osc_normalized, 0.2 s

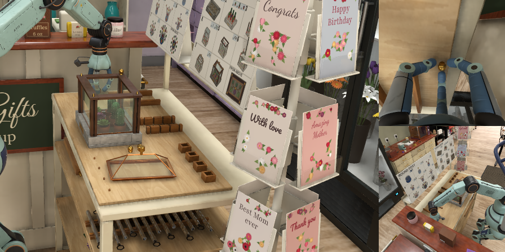R 456 404 880, 0 1 -100, 41 91 1, 26, tips 0 -21 147, 18 10 146, -18 10 147. Base. Camera 8 -1712 1617, 35 86 -38, 94 -35 7

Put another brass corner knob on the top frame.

[0.000, 0.000, 0.000, 0.000, 0.000, 0.000, 0.76, 0.000, 0.030, -0.002, -0.022, -0.015, 0.000, 0.027, -0.013, -0.001, 0.000, 0.000, 0.000]
